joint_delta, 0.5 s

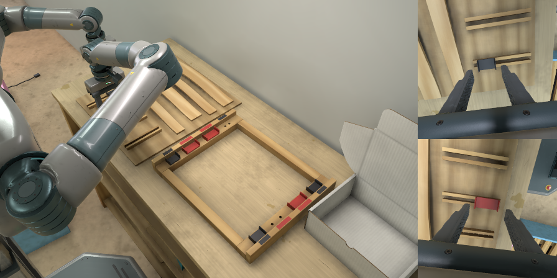R joints 102 -16 -104 90 -78 73 12, 431 236 98, 0 0 -100, -100 -1 0, 71. L joints 89 72 -92 114 -91 88 -47, 508 439 98, -1 0 -100, -100 -2 1, 56. Torso joints 723. Base. Camera 81 -837 1033, 40 57 -72, 79 -62 -5

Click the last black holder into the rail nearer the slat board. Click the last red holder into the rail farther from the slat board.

R473494474493476481502500 L466497488497469461497500 B500500500
